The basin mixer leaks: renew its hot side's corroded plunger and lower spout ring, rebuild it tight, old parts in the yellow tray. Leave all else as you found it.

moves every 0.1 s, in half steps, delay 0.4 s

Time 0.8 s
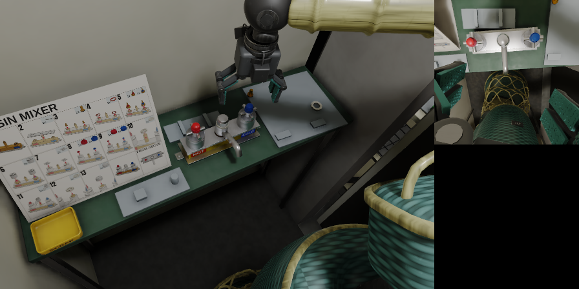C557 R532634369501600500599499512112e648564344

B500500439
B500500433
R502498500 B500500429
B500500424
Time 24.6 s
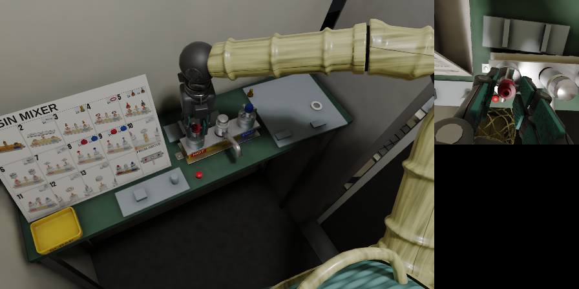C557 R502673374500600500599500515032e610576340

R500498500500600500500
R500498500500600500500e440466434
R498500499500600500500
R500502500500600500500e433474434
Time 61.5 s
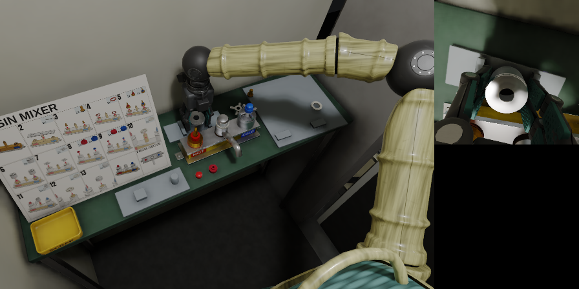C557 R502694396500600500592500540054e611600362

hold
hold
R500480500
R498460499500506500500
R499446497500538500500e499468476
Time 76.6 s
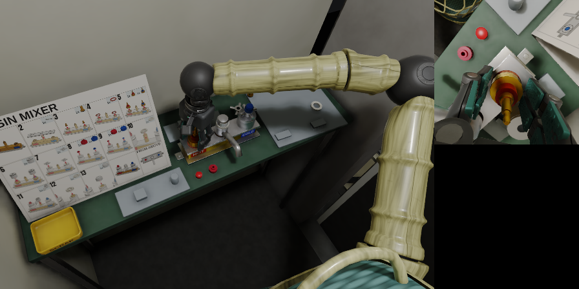C557 R502687374500600500424499565051e621615369

R498498499500606500500e487454472
R498498499500608500500
R501500498500606500500e482452468
R501498498500606500500
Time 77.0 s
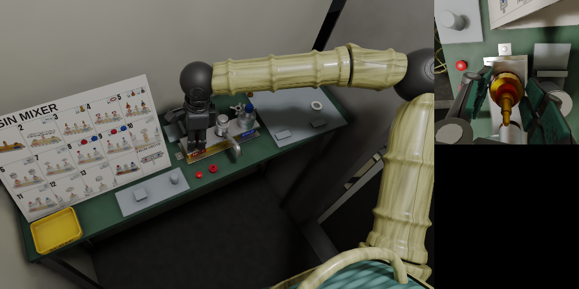C557 R502687374500600500506500600051e619603363

R498500499500606500500e476452463
R498498499500606500500
R500498500498606499500e470448456
R500498500500606500500e466448455
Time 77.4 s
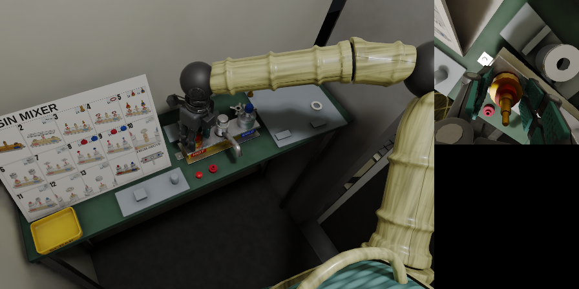C557 R502687374500600500571500570051e616595357

R500500500500606500500
R500500500500608500500e457448445
R499498497500606500500
R500500500500604500500e449454442
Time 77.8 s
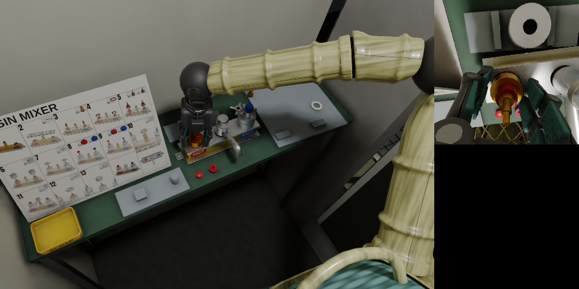C557 R502687374500600500599500486051e608581346

R500500500500606500500
R498500499500606500500e439458436
R498498499500596500481
R500498500500560500500
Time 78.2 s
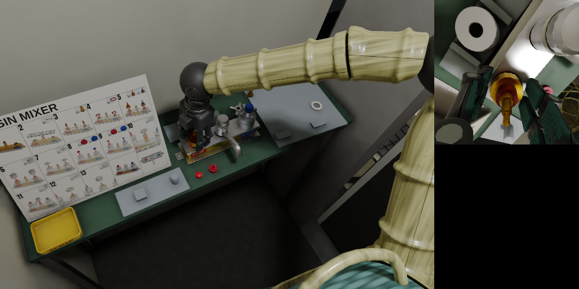C557 R502687374500600500565500424051e600572336

R500498500500514500500e495496492
R503500499500456500500
R503500499500410500500e559532559
R503500499500392500500e569544571
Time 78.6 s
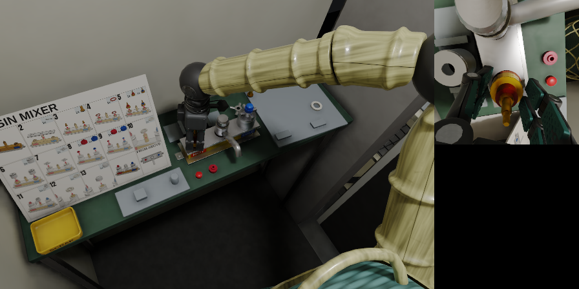C557 R501687374500600500492500400051e587563323

R502500501500392500500e563548569
R502500501500392500500
R502500501500390500500e556554562
R502500501500390500500
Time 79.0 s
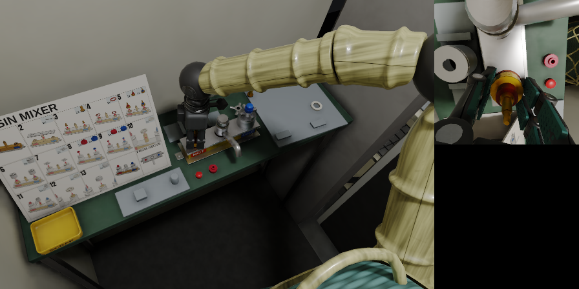C557 R501687374500600500517500401042e591565327

R502500501500390500500e546558558
R501500503500392500500
R501500503500392500500e536558550
R499500502500390500500
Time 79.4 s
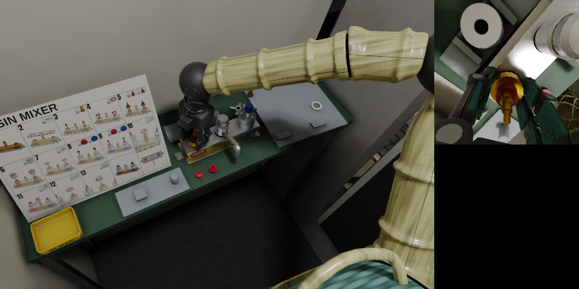C557 R501687374500600500584500446042e604576341

R499500502500392500500e527556542
R499500502500390500500
R497500501500390500500e520554538
R497500501500390500500
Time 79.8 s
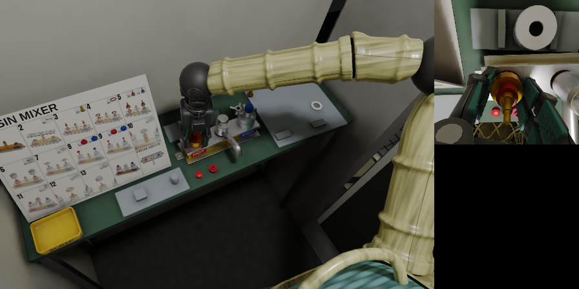C557 R502687374500600500593500536042e614591354

R497500501500390500500e516550532
R497500501500390500500
R498500499499390502500e512548526
R498500499499392502500e512550526
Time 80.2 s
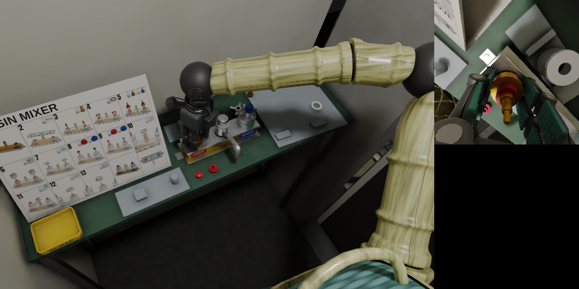C557 R502687374500600500546500589042e617600361

R498498499499396502500e509546523
R496498499499396502500e507542522
R497496497499396502500e505540519
R499496497499396502500e506538517
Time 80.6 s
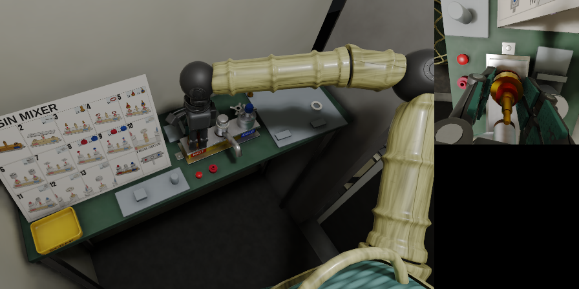C557 R502687374500600500456500590042e621612368

R499494497499396502500e504538517
R499494497500398500500
R498496499500398500500e501534513
R499496497500398500500
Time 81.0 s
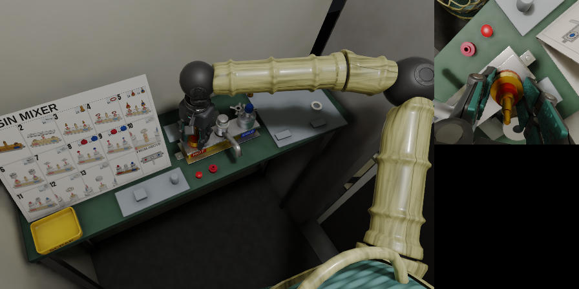C557 R502687375500600500409500540042e621619371

R501498498500398500500e501536513
R501496498500422500500
R501500498500466500500
hold
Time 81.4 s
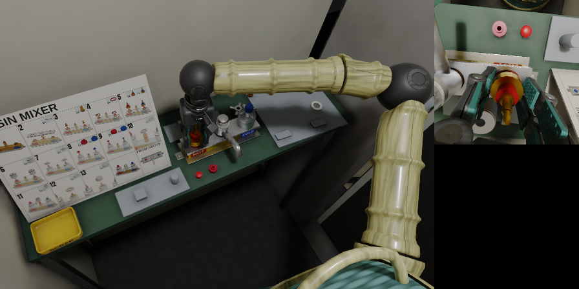C557 R502686374500600500407500463042e622626375

hold
R501490498
R501478498
R501468498
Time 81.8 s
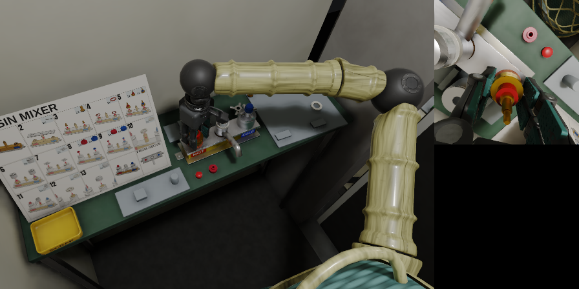C557 R502685374500600500440500420042e622631376

R496462499500504500500e495486496
R490464492500518500500e491482495
R484470479500536500500e484472492
R470484456500560500500e470460489
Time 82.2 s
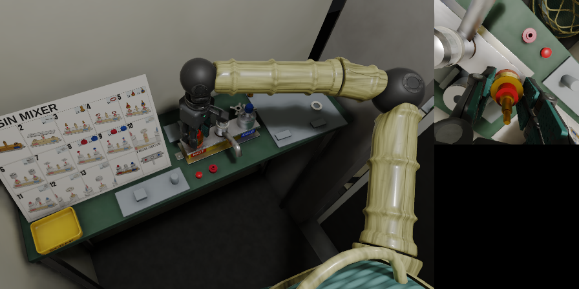C557 R502683374500600500440500420042e622629375

R456498436500578500500e456452487
R449510425498584499500e446452486
R448518424498586499500e442452484
R449526427500584500500e443454482
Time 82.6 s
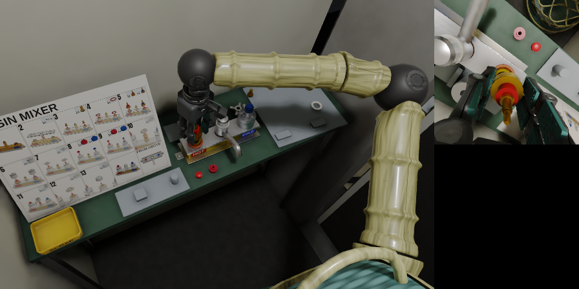C557 R500676372500600500429500430042e620625374

R451534428499586502500e437458480
R457544439499584502500e445464481
R467554453499578502500e450472485
R480562469499572502500e459482489
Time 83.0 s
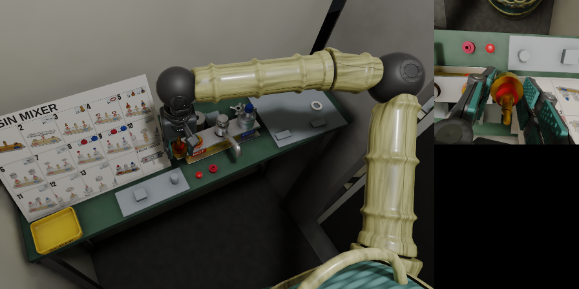C557 R490678357500600500401500484042e609615371

R489562483500564500500e471490493
R495550492499544502500e482498497
R496556499498518506500
R500558506
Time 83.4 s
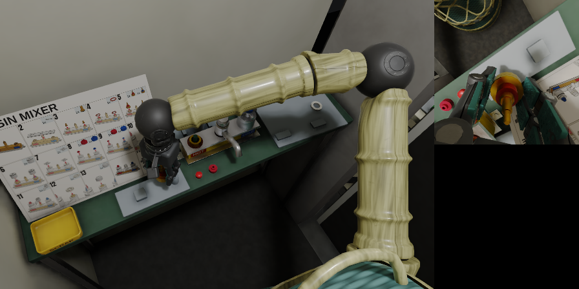C557 R480688344500600500411500546042e596606367

R500558506
R499502504500500500500
hold
hold
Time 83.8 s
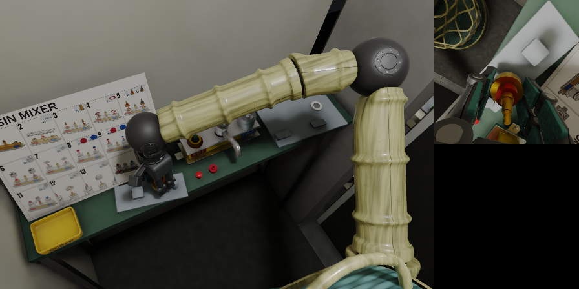C557 R479692340506600501431503572042e589602364

R503502499
hold
hold
R497498497499510508500e517504506
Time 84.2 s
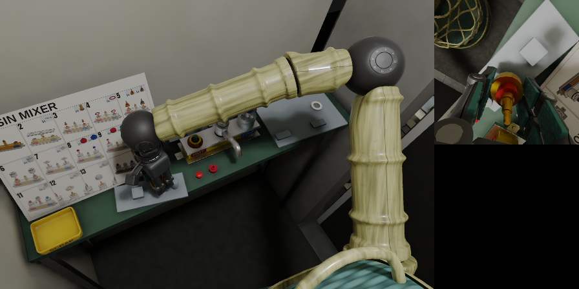C557 R478692341508600500431505573042e588601363

R496496494499524515500
R496496494499538513500
R495500490500548504500e499478485
R495510492500544500500e490482488
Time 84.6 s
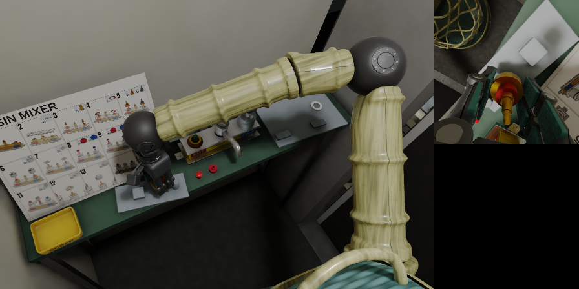C557 R479692341507600501431505573042e588601363

R497524497498534499500
R499538497499518502500
R498550499
R498556499
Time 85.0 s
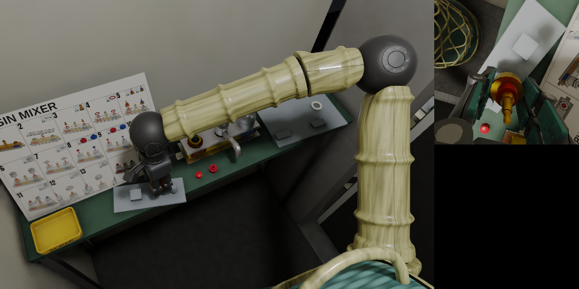C557 R478691339500600500453500588042e591598361

R498560499
R500560500
R497502503500500500500
hold
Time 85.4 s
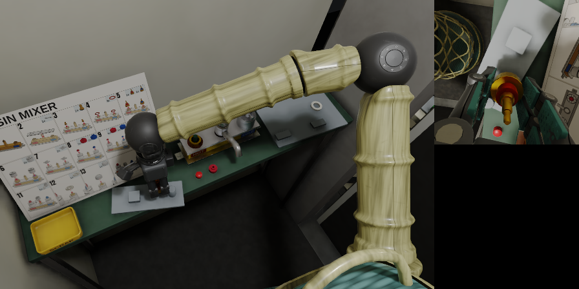C557 R478692338503600498467503594042e587596360

hold
hold
hold
hold
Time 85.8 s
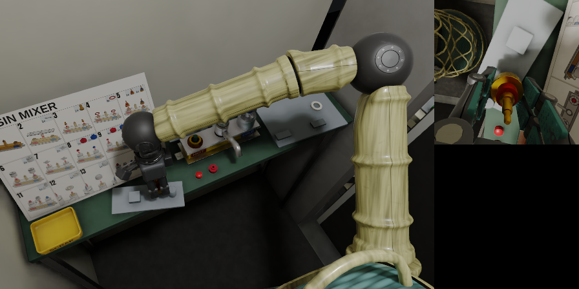C557 R477692339506600497468505595042e586595359

R498490499502500505500e510498502
R500482496505502510500e518492498
R497484490504510506500e508486490
R493492485502518501500
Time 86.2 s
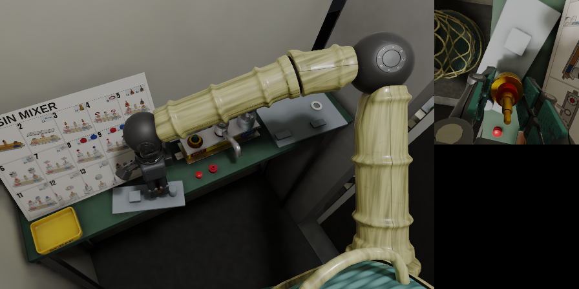C557 R477693339505600498467504594042e586595359

R492500482500520500500
R494502483500518500500
R498502489500512500500
hold
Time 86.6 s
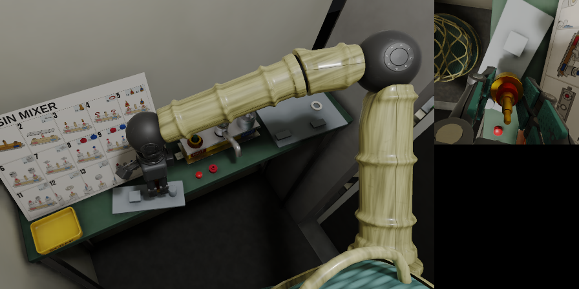C557 R477690338500600500471500596042e588593358

hold
hold
R500512500497502501500
R500526500
